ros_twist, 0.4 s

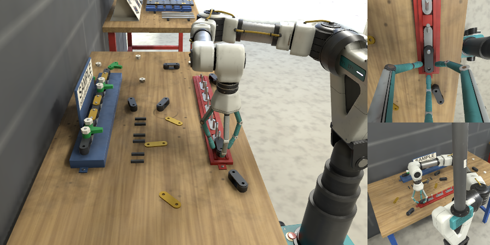R 438 -21 42, -1 -3 -100, -79 61 -1, 40, tips 0 -26 200, 22 13 199, -23 13 200. Base. Camera 713 795 666, -16 -83 -53, -98 17 3

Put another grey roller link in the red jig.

twist: {linear: {x: -0.005, y: 0.037, z: 0.044}, angular: {x: 0.01, y: 0.00, z: 1.23}}
gripper: {position: 0.039}
thumb: {thumb_x: 0.000, thumb_y: 0.000, thumb_z: 0.000}
index: {index_x: 0.000, index_y: 0.000, index_z: 0.000}
middle: {middle_x: 0.000, middle_y: 0.000, middle_z: 0.000}
cmd_vel: {linear: {x: 0.000, y: 0.000}, angular: {z: 0.000}}
